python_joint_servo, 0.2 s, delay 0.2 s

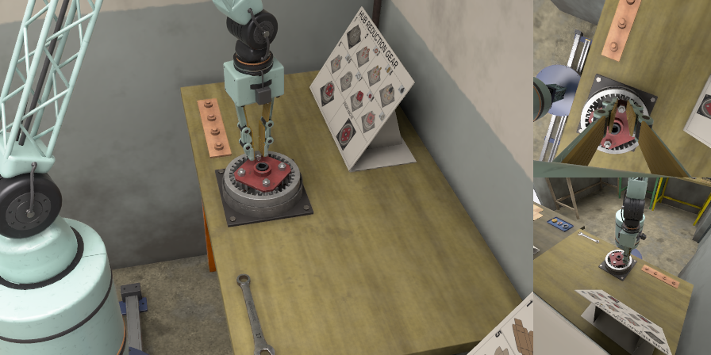R joints 66 24 128 0 28 -79, 263 -523 899, 0 -1 -100, 22 -98 1, 23. Torso joints 29. Camera -1043 -289 1938, 74 -15 -65, -21 -98 -1
arm.servo_j([1.152, 0.426, 2.226, -0.001, 0.483, -1.373])
arm.gripper.move(0.023)
torso.move(0.029)

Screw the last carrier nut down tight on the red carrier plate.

arm.servo_j([1.155, 0.421, 2.236, 0.007, 0.478, -2.020])
